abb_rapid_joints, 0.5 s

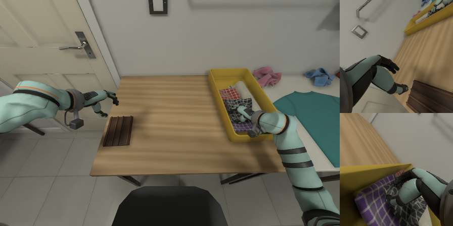R joints 8 36 5 111 -151 67 151, 493 -320 35, 26 10 -96, 90 34 28, 38, tips 13 14 105, 18 65 105, 4 65 105. L joints 32 82 -21 136 79 -65 52, 431 224 182, 15 -8 -99, -85 50 -17, 44, tips 13 -11 105, 18 -67 105, 3 -68 105. Torso joints 233. Base. Head 0 46. Camera 143 0 548, 59 0 -81, 0 -100 0
T_ROB_R: MoveAbsJ [7.7,36.3,5.1,111.4,-150.9,67.0,151.1], vmax, fine, tool0;
T_ROB_R: g_MoveTo 38.5;
T_ROB_R: Set_thumb [12.6,13.6,104.7];
T_ROB_R: Set_index [17.7,64.6,105.5];
T_ROB_R: Set_middle [3.7,64.8,105.4];
T_ROB_L: MoveAbsJ [31.7,81.6,-21.3,136.4,79.0,-64.6,52.4], vmax, fine, tool0;
T_ROB_L: g_MoveTo 43.9;
T_ROB_L: Set_thumb [12.7,-11.1,104.6];
T_ROB_L: Set_index [17.9,-67.3,105.4];
T_ROB_L: Set_middle [3.5,-68.0,105.5];
Set_torso [232.8];
Set_base [0.0,0.0,0.0];
Set_head [-0.1,45.9];

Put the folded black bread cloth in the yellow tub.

T_ROB_R: MoveAbsJ [8.6,36.2,4.9,110.1,-150.6,66.7,150.6], vmax, fine, tool0;
T_ROB_R: g_MoveTo 11.4;
T_ROB_R: Set_thumb [14.2,36.9,99.1];
T_ROB_R: Set_index [17.2,49.6,101.9];
T_ROB_R: Set_middle [3.7,56.6,103.3];
T_ROB_L: g_MoveTo 44.3;
T_ROB_L: Set_thumb [12.8,-10.8,104.6];
T_ROB_L: Set_index [17.8,-67.2,105.4];
T_ROB_L: Set_middle [3.5,-68.0,105.4];
Set_base [-0.1,-0.1,0.0];
